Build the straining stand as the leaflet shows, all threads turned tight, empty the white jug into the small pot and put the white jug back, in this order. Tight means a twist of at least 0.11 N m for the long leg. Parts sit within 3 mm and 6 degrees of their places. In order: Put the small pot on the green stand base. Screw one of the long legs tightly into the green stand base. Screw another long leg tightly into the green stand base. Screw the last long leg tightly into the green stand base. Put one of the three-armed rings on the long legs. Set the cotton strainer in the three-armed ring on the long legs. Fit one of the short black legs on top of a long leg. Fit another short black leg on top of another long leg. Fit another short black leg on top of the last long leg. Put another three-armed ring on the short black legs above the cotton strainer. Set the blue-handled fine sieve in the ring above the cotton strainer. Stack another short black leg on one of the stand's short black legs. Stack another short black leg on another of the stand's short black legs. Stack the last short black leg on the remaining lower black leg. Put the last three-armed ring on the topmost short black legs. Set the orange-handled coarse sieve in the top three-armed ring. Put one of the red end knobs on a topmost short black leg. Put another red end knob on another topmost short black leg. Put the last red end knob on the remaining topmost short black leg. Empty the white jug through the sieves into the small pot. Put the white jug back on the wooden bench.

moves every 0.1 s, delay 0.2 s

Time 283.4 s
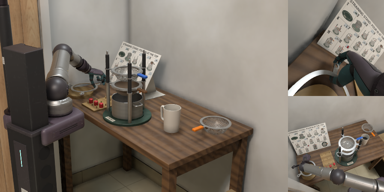C521 R431722871517598510584480550043t515518624i524575625m505576625r490541557l479541552e396642768

R500495498499500502500t501524494i498486497r499501499l500501499
R501491498
R503483498498500502500
R506475497498499502500
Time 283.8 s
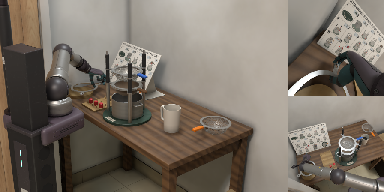C521 R431722871516598509584481550043t515518624i524575625m505576625r490542556l478542551e396642768

R510465496498499502500
R515457494498498502500
R520449492498498501500
R525445490498498501500
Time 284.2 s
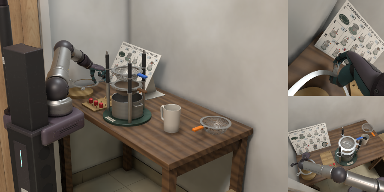C521 R433713871515599508584483551043t515518624i524575625m505575625r490542556l478542551e398637767

R530443487499498501500
R533444484499498501500e522464482
R536445482500497501500t500525495m501487497r500501500e523463479
R538446480500497501500e523465478
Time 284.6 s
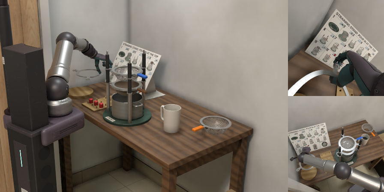C521 R442696868515599507583484553043t515518624i524575625m505575625r490542556l478542551e402625762

R539448477500497501500e523466476
R540450474499498501500e522469475
R540452471499498500500e522469473
R540453469499497500500e521470472
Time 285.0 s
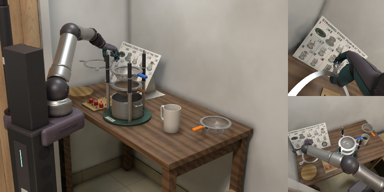C521 R454678861514599508581484556043t514517624i524575625m506576625r490543556l478542551e410613755

R539455466e520471469
R539457464499498501500
R537459461500498501500
R537460459
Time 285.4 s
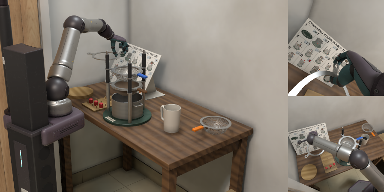C521 R468663851515599508579484559043t514517624i524575625m506576625r490543556l478542551e416602745

R535462456
R534464453499499501500
R532466450
R531468448
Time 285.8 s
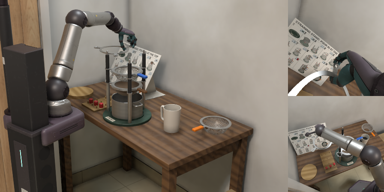C521 R480650837514599508578483560043t514517624i524575625m506576625r490543556l478542551e421592733

R529472445
R526475443
R522480440
R520485439
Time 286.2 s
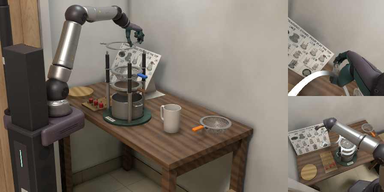C521 R490640820514599508578484560043t514517624i524575625m506576625r490543556l478542551e423585720

R516492441
R512497446t503525494
R508502454
R506504463
